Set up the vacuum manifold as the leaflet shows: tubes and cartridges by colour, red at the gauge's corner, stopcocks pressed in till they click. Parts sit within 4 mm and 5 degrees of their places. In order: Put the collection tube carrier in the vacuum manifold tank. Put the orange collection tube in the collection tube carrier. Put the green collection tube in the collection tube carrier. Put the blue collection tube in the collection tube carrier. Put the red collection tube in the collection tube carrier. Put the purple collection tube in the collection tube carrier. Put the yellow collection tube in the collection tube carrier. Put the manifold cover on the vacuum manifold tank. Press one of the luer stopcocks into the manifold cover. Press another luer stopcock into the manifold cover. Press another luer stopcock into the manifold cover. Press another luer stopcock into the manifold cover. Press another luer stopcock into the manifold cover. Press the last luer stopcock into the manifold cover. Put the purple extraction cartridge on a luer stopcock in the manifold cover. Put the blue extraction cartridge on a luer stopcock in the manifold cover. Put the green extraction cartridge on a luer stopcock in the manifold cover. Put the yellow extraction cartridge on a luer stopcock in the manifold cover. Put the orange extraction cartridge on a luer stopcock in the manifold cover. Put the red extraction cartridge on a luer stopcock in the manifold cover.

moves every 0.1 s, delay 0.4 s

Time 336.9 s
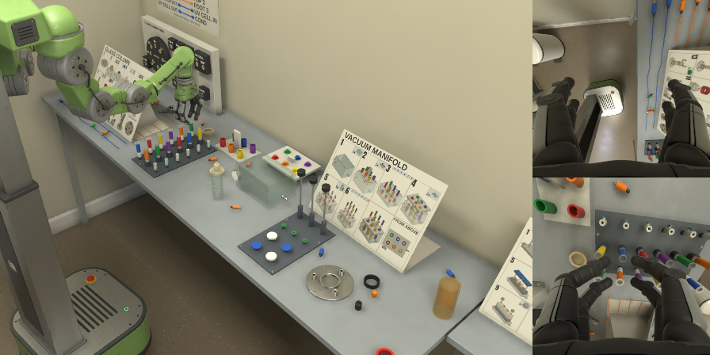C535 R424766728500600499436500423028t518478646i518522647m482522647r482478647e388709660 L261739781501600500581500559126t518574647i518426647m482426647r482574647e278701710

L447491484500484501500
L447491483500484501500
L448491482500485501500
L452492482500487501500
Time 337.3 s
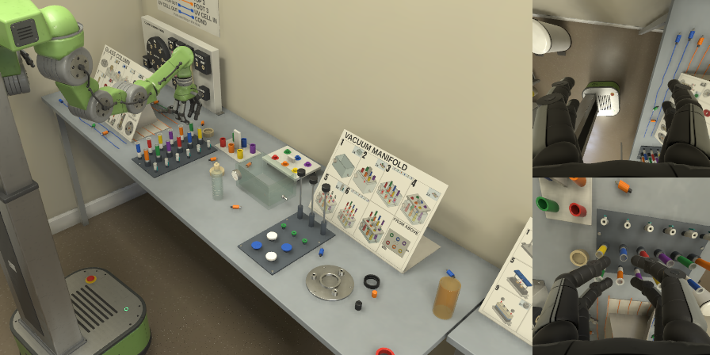C535 R424766728501600500436500423028t518478646i518522647m482522647r482478647e387709660 L237735776501600500568500573126t518574647i518426647m482426647r482574647e269698711

L459493484500489501500
L471495488500492501500
L484496493500496501500
L494498496
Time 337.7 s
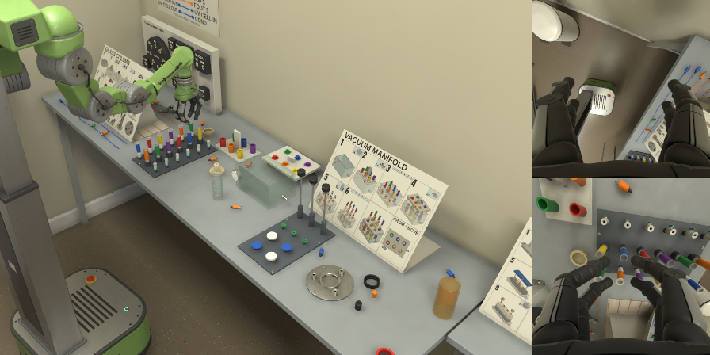C535 R424766728501600500436500423028t518478646i518522647m482522647r482478647e387709660 L212732768501600500547500588126t518574647i518426647m482426647r482574647e256693712

L499498498
hold
hold
hold
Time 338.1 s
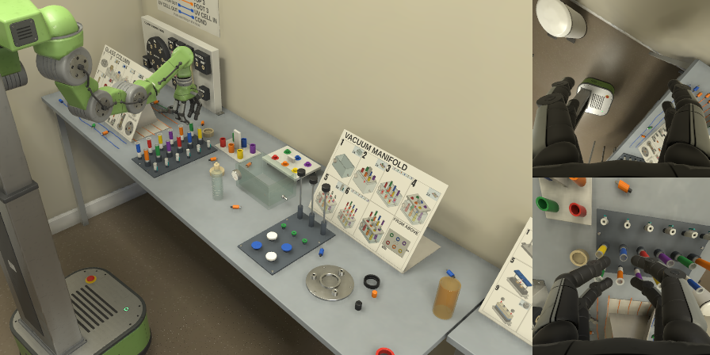C535 R424766728501600500436500423028t518478646i518522647m482522647r482478647e388709660 L201730765501600500538500592126t518574647i518426647m482426647r482574647e252692712

hold
R500499498 L500499498
R500499497 L501498497
hold
R500499498
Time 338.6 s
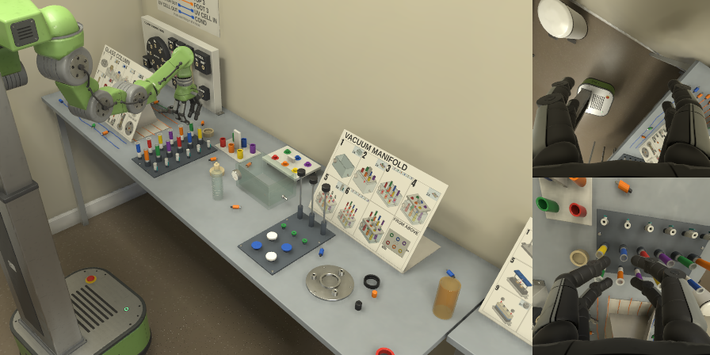C535 R424766728501600500436500423028t518478646i518522647m482522647r482478647e388709660 L201730764500600499538500592126t518574647i518426647m482426647r482574647e252692712

hold
hold
B505500497
B515499490
B527497483
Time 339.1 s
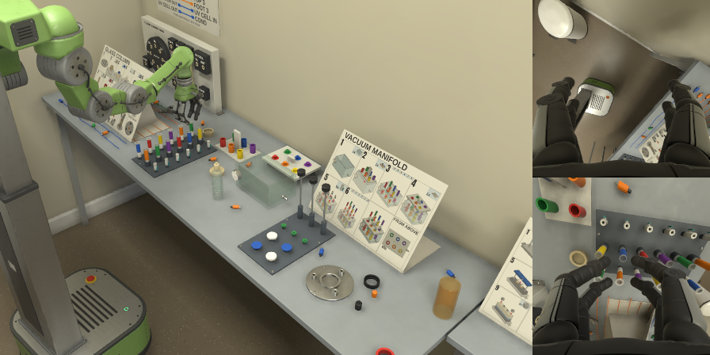C535 R424766727501600500436500423028t518478646i518522647m482522647r482478647e387709660 L202730764500600499538500592126t518574647i518426647m482426647r482574647e252692711

R504502501500500501500 B538496476
B546495471
B550495468
B550495469
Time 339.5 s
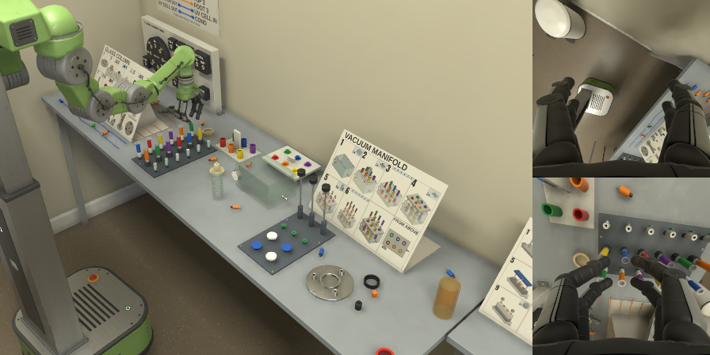C535 R430765727501600500434501425028t518478646i518522647m482522647r482478647e392709662 L208730770501600500541500591126t518574647i518426647m482426647r482574647e258692717

B546495471
B538496475
R496497496 B528497482
B516499490
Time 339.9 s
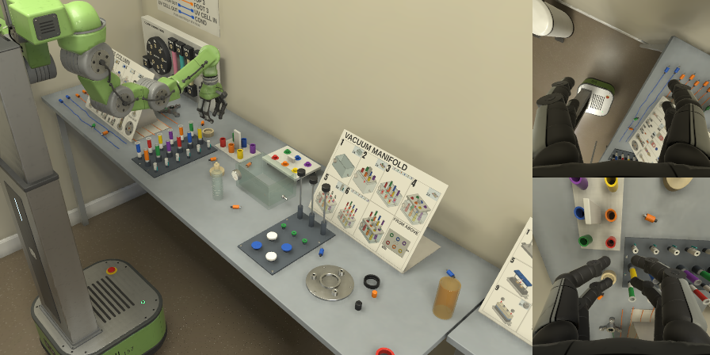C535 R455766731500600500428500431028t518478646i518522647m482522647r482478647e410709668 L238730793500600499549501587126t518574647i518426647m482426647r482574647e281692735

hold
hold
L497500498
hold
